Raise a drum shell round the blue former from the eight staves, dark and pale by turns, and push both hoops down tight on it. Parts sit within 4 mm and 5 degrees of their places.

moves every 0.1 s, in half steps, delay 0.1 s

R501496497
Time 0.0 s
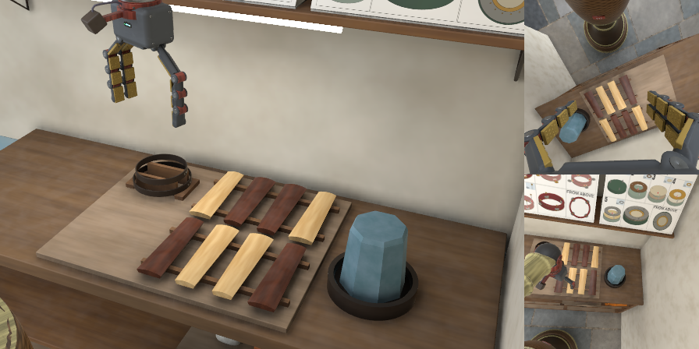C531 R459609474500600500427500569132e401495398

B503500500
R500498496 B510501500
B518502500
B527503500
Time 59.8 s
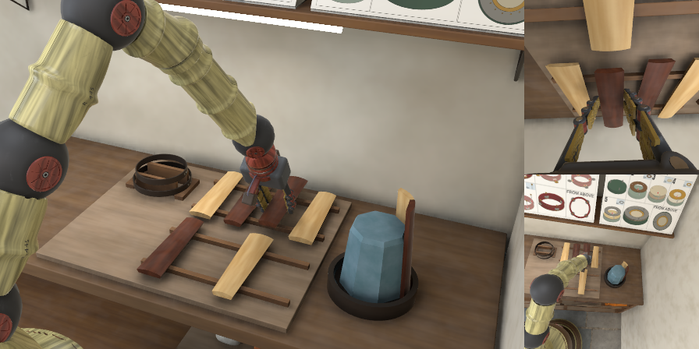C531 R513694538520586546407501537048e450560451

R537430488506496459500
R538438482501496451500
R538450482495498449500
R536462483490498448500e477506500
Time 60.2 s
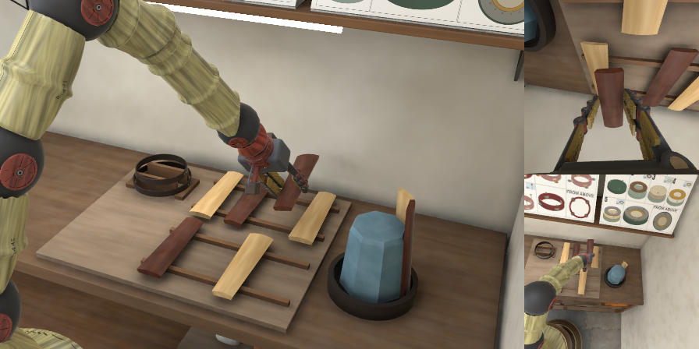C531 R520681535542577548410527535048e442555445

R536464483483500447500e484502516
R536466483476502447500e491504528
R536464483468504449500
R533472481461506453500
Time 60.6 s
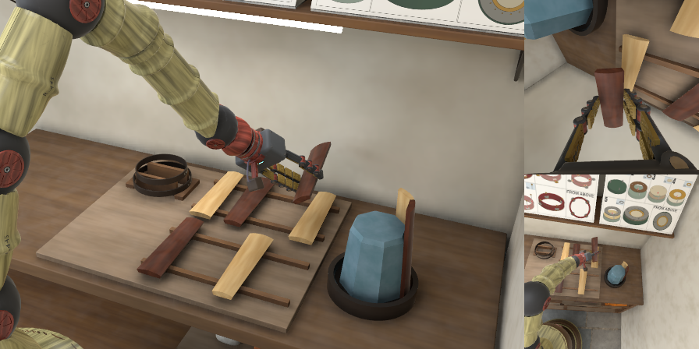C531 R528674533567563539426562528048e438555446

R530472480457508458500
R528474481455510466500
R527476482453512472500
R525482483451514480500
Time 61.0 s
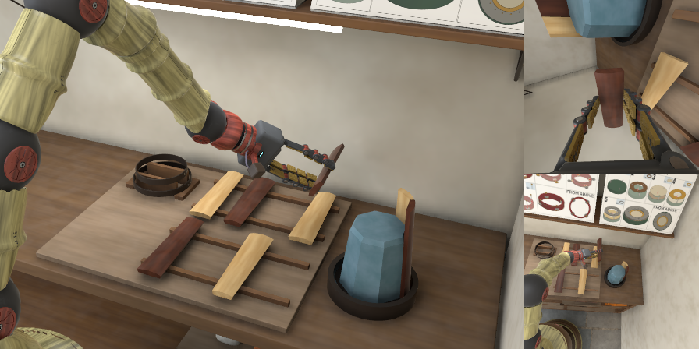C531 R534669529584551517447585508048e437557453

R524484481448516487500
R522484482448518494500
R519486482449518500500
R519486482450518506500
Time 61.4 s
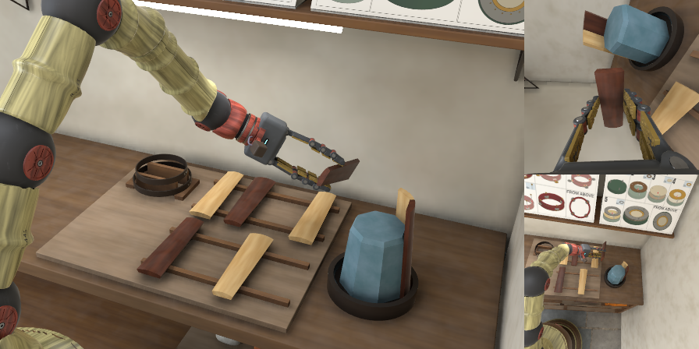C531 R539666526588546489453586481048e439563463

R517488481449518512500
R516490479450518518500
R516494479452520524500
R516494476454520528500
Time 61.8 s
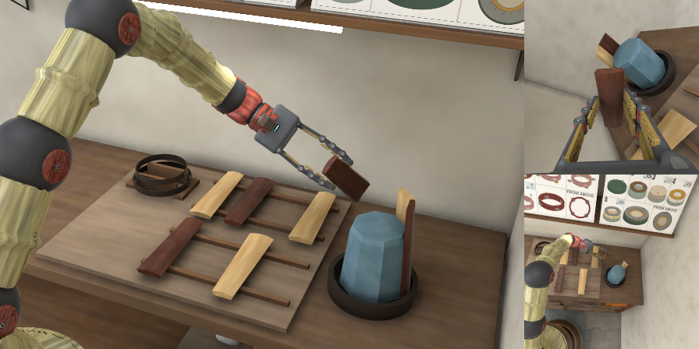C531 R543664522580546462441569459048e444571471

R516496476457518533500
R517498474460518535500
R517498469463520540500
R516502465467520543500
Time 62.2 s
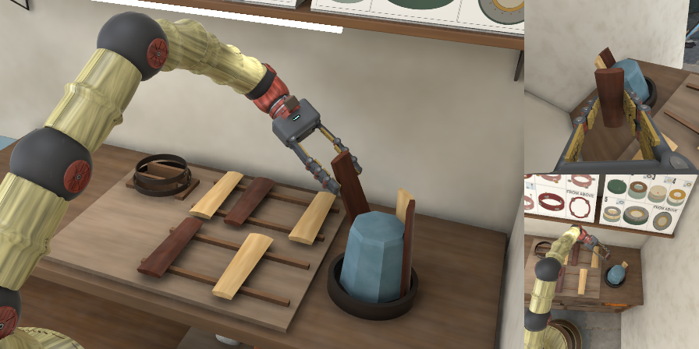C531 R546664517561548437421537452048e452583478

R519506461473518541500
R518508459479514536500
R516510460486512524500
R511508468492508514500
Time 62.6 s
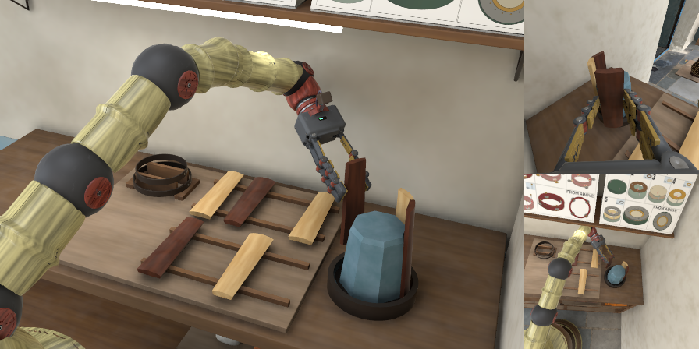C531 R550666510538550422409504458048e463597482

R505502481497504507500
hold
hold
hold
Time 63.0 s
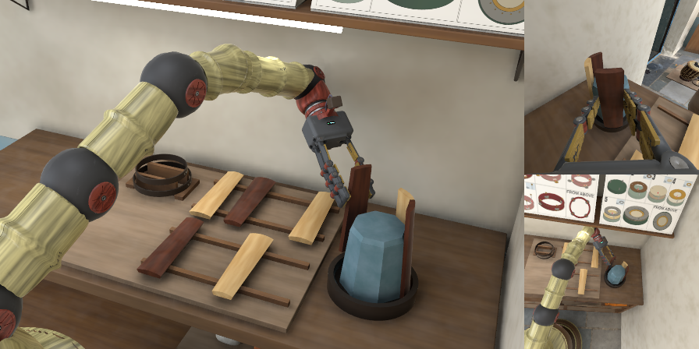C531 R551667507534550420408500461048e466600482

R508502482504500500500
R516506467510500501500
R513508467
R507510480
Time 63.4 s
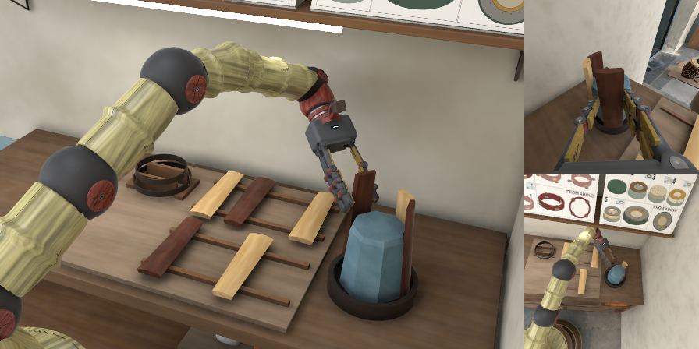C531 R553668503533553422408501461048e467597479

R500516493
R499518498
R499516498
R501510497
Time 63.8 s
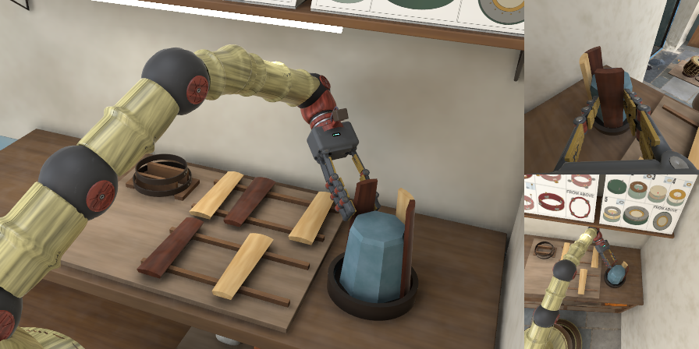C531 R553672502533553422408501461048e468597479

R501504497502500499500
hold
hold
hold
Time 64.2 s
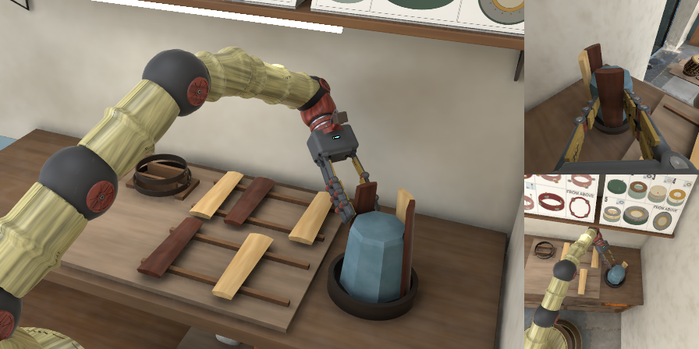C531 R553673502534554422408501461048e468598479

R500500496500500500518
hold
hold
hold
hold
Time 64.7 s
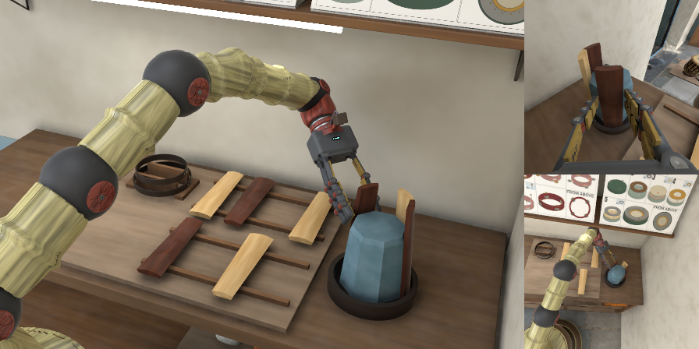C531 R553674502533553422408501461057e468598479

R499494498
hold
hold
R496492505
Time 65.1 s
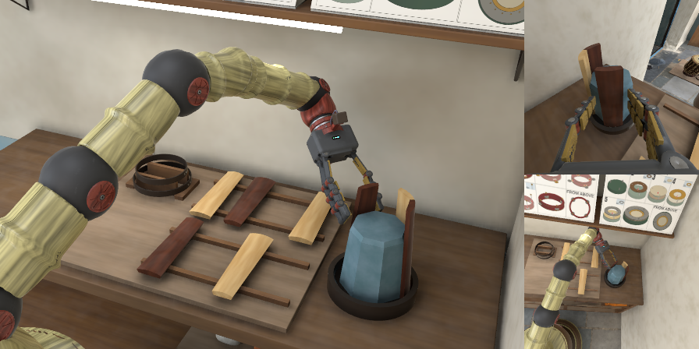C531 R553674502534553422408501461066e468598479

R489480521
R482472529499494498500
R480474526497482495500
R481478511496470489500
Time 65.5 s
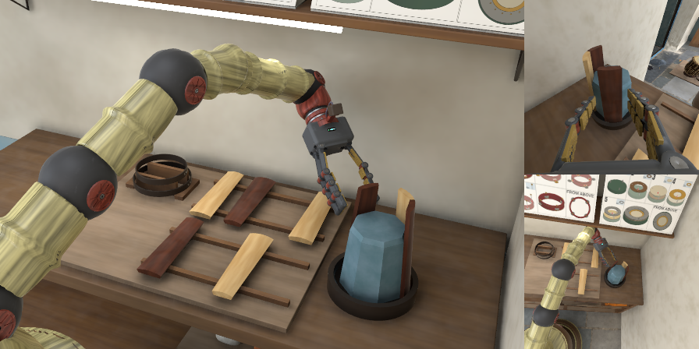C531 R551670507536553423409502458066e466598480

R481478500494460485500
R480480491492452482500
R481484483492448482500
R481486479490446483500
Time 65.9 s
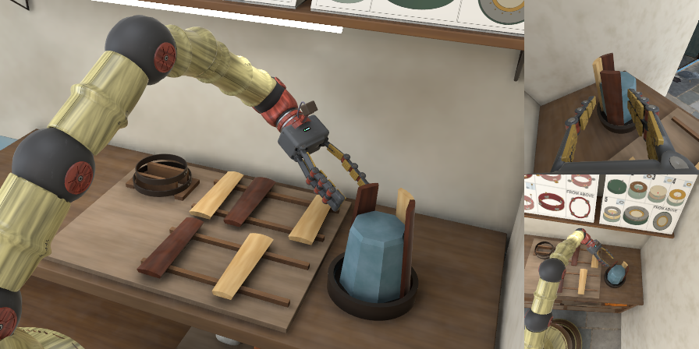C531 R547667507564543436426508433066e455584477

R483486475489446486500
R485486474488446488500
R486486473489448490500
R487486470490448492500
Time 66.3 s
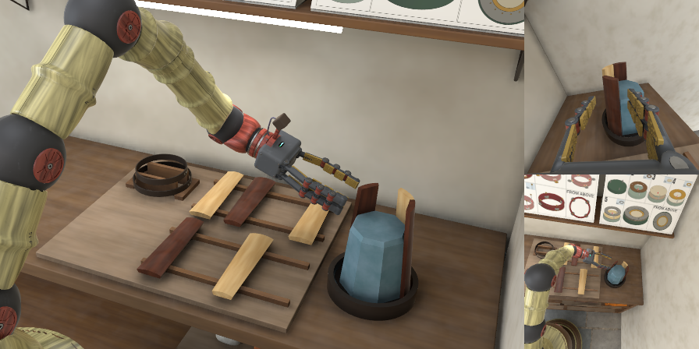C531 R544664503588531463459508409066e445569467

R489486469492448495500
R492484470495448499500
R494484471497450502500
R497484472498452504500
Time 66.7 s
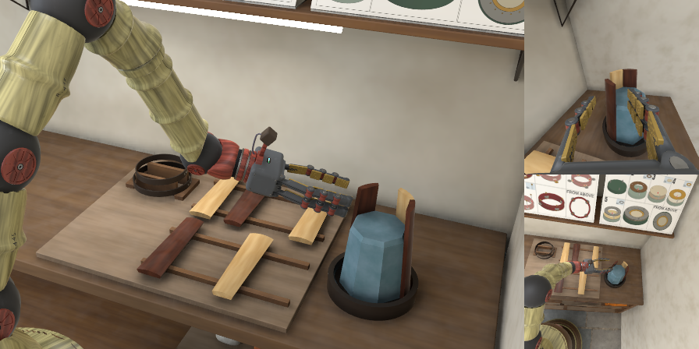C531 R541662497596527497496504400066e440558452

R499484475501454506500e494462422
R504484479503458510500e497468428
R509486483503464510500e498476438
R513490490503472510500e504488456
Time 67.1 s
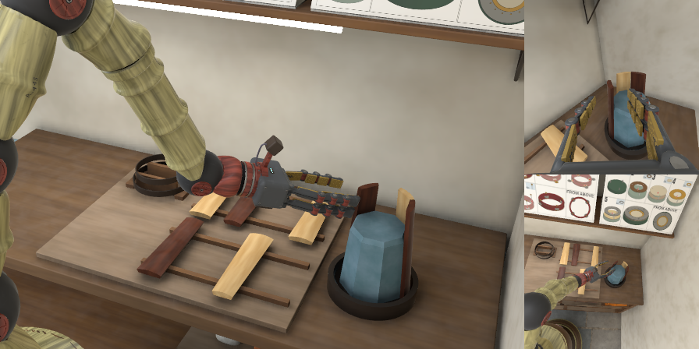C531 R541659493591531527527505404066e437550435

R514494496504480507500e510496473
R512494500502488503500e512500488
hold
R502494499
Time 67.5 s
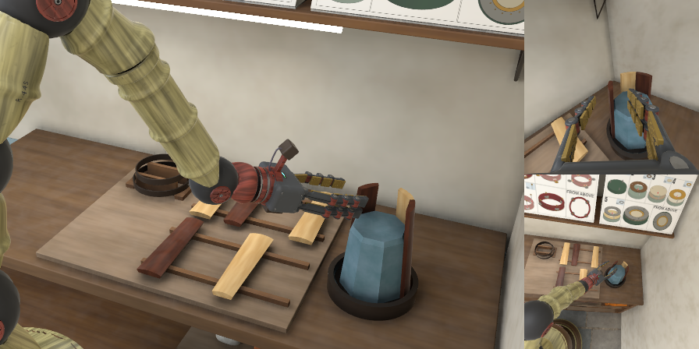C531 R544659492585534539539508408066e438548428

hold
hold
R520502509500500500460
R539510519500500500460
R549516524502500499460
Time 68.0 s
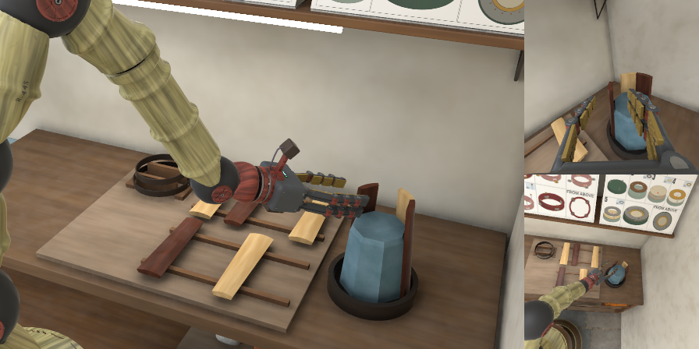C531 R545659493585534539539508408066e439549429

R544514523
R526506512500500500460
R507498503500500500460
R496494498500500500460
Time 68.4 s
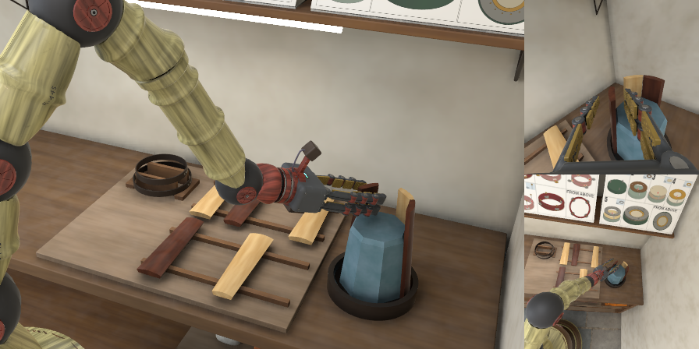C531 R554663498585534539539508408047e446553433

R496496498500500500462
hold
hold
hold
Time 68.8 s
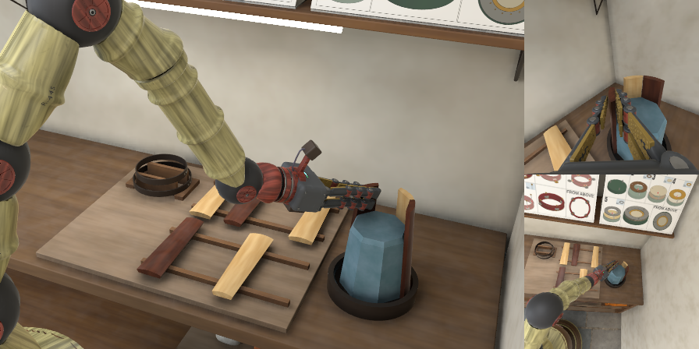C531 R554662497585534539539508408012e446553433

hold
hold
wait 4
R497498499
hold
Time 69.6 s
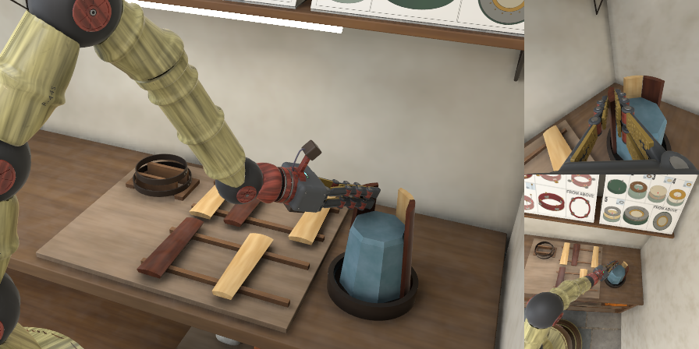C531 R554662497585534539539508408011e446553433

hold
hold
R499488498
R499478498
R499466498
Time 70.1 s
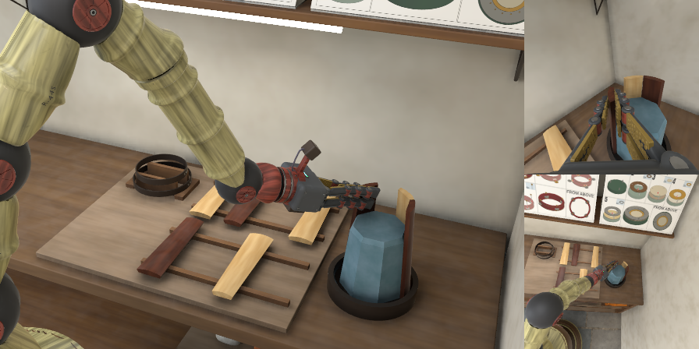C531 R554662497585534539539508408011e446553433

R498462501
R494470510502504499500
R494478522501512497500
R496484528501522497500
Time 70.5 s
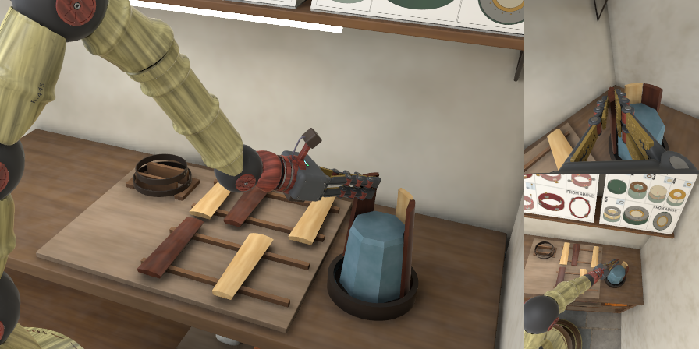C531 R553656498586534538538508408011e442550431

R503484528501530497500
R512488523501536497500
R517490518499540498500
R528494511499546498500
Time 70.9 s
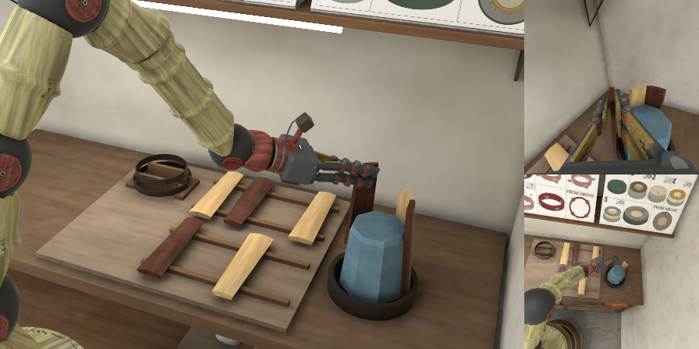C531 R554654504592533521520508402011e442552439

R535498507500550500500
R539506500500552500500
R541508490501550502500
R531510477499542503500
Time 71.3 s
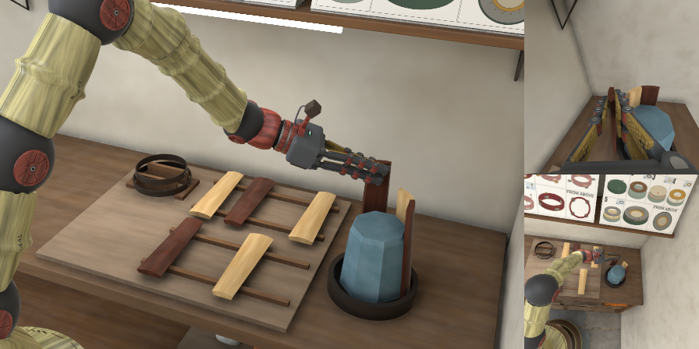C531 R561654506594533488485507401011e447560453

R517506469499532503500
R505502476
R500496488502506499500
hold
